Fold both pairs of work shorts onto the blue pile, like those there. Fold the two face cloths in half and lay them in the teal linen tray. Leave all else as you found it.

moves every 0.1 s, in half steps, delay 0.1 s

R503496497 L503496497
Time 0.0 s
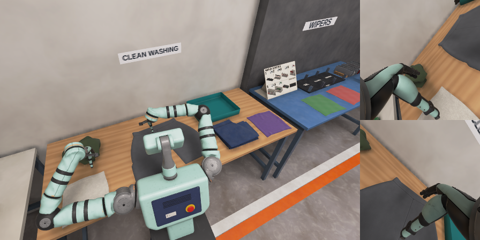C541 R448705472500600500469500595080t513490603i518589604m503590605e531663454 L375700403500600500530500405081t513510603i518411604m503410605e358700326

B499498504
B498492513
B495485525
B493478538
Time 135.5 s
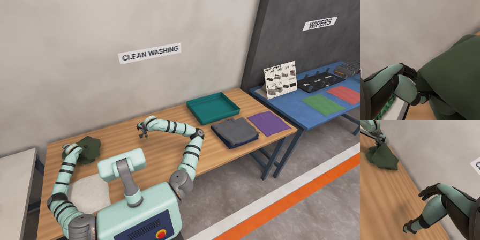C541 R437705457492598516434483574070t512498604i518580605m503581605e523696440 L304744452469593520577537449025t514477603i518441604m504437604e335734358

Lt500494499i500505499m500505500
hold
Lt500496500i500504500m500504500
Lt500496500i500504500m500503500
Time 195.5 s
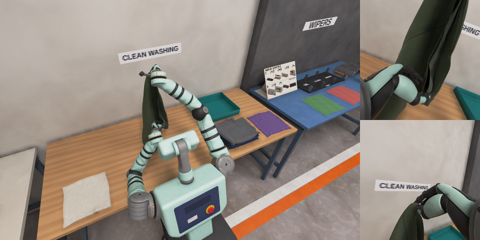C541 R457620492450564558537455581000t513539601i519547605m503547603e526653441 L467702475554541574581500441025t513477603i517441605m503437605e426744404

Lt500494499i500505499m500505500
Lt500501501m500503500
Lt500504502i500499501m500502500
L500496497t500502501i500500501m500502500
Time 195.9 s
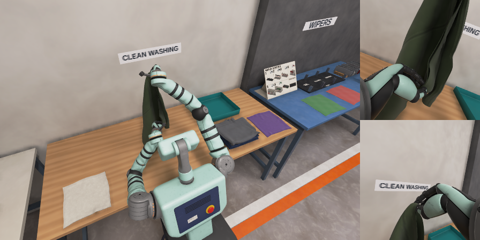C541 R457620492450564558537455581000t513539601i519547605m503547603e526653441 L467702475554541574581500441009t514467601i517449603m503443604e426744404

Lt500499500i500501500m500502500
Lt500495499i500504499m500503500
Lt501487495i500510497m500506499
Lt502481491i499514495m500508498
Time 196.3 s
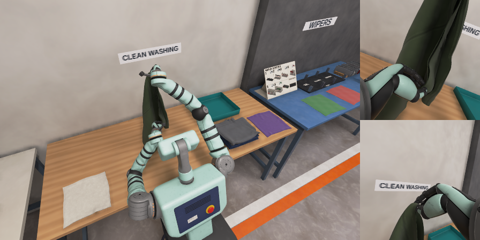C541 R457620492450564558537455581000t513539601i519547605m503547603e526653441 L467702475554541574581500441005t514466601i517451603m503446604e426744404

Lt503480490i499515494m500508497
Lt503479489i499516493m500507497
Lt504478488i500517492m501507497
Li501518492m501507497
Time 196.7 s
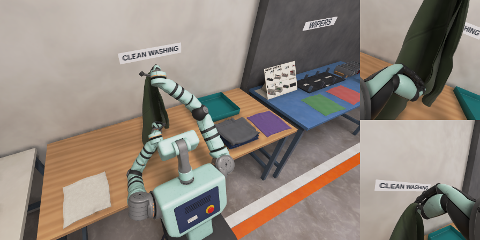C541 R457620492450564558537455581000t513539601i519547605m503547603e526653441 L467702475554541574581500441000t512463601i515452603m503451603e426744404

Lt504478488m501508498
Lt504478488i497518492m500507498
hold
Lt505477487i497518492m500508497
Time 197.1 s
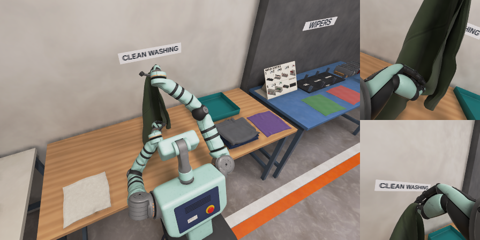C541 R457620492450564558537455581000t513539601i519547605m503547603e526653441 L467702475554541574581500441000t512462601i519454604m504453603e426744404

Li497519491
Lt505476486m501508496
Li498519490m501508496
Lt505475486i498520490
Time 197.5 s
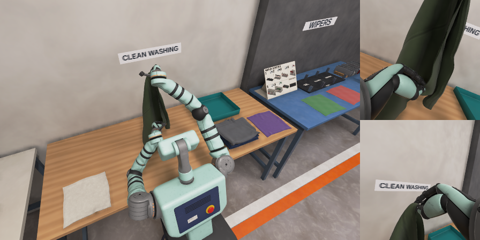C541 R457620492450564558537455581000t513539601i519547605m503547603e526653441 L467702475554541574581500441000t512462601i518454604m504454604e426744404

hold
Lm500509496
Lt505475485
Lt506474485i498520489
